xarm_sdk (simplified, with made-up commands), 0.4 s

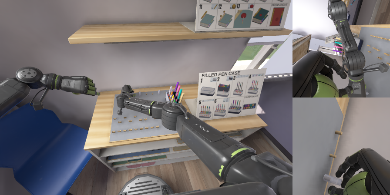R 687 17 43, 56 -65 -52, 76 65 0, 11, tips 22 26 124, 21 61 124, 5 43 113, -9 34 64, -20 35 59. L 515 197 224, 46 -43 -78, 38 89 -26, 5, tips 22 -31 124, 21 -64 125, 5 -37 69, -9 -34 64, -20 -36 59. Base. Camera 104 -8 585, 69 -9 -72, -13 -99 0
right.set_servo_cartesian([687.3, 17.4, 43.4, 179.8, 58.7, 130.6])
right.set_gripper_position(98)
right.move_thumb(22.2, 25.8, 124.5)
right.move_index(21.1, 60.9, 124.1)
right.move_middle(5.0, 42.9, 113.2)
right.move_ring(-9.1, 34.4, 64.2)
right.move_little(-20.1, 34.8, 58.9)
left.set_servo_cartesian([515.1, 196.7, 223.5, -161.3, 35.0, 167.9])
left.set_gripper_position(40)
left.move_thumb(22.0, -31.0, 124.4)
left.move_index(21.1, -63.7, 125.1)
left.move_middle(5.3, -37.3, 68.6)
left.move_ring(-9.0, -34.0, 64.2)
left.move_little(-19.9, -35.6, 58.7)
base.move(0.0, 0.0, 0.0)

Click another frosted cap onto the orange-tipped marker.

right.set_servo_cartesian([686.7, 18.7, 42.9, 179.8, 58.6, 130.6])
right.set_gripper_position(68)
right.move_thumb(19.8, 28.4, 124.9)
right.move_index(21.2, 59.8, 125.6)
right.move_middle(5.0, 42.9, 114.2)
right.move_ring(-9.3, 34.5, 63.8)
right.move_little(-18.9, 34.2, 59.7)
left.set_servo_cartesian([514.9, 196.8, 223.6, -161.3, 35.0, 167.9])
left.set_gripper_position(39)
left.move_thumb(21.9, -30.9, 124.4)
left.move_index(21.8, -63.6, 125.7)
left.move_middle(5.4, -37.3, 68.6)
left.move_ring(-9.1, -33.4, 64.5)
left.move_little(-19.2, -35.2, 59.4)
base.move(0.0, 0.1, 0.0)
